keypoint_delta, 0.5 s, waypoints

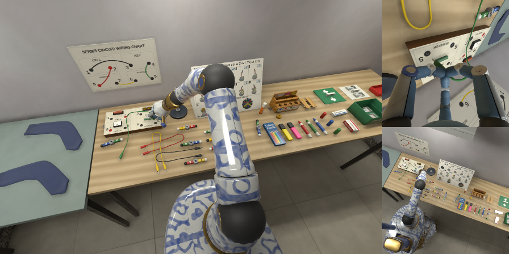R -212 718 618, -64 74 21, -71 -67 23, 2, tips 0 -9 131, 8 4 132, -9 4 132. Base. Head -14 53. Camera 813, 0 80 60, 100 0 0

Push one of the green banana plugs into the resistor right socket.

R501505501496497501503503499t500501500i496499498m504499498 B500500500 E500499
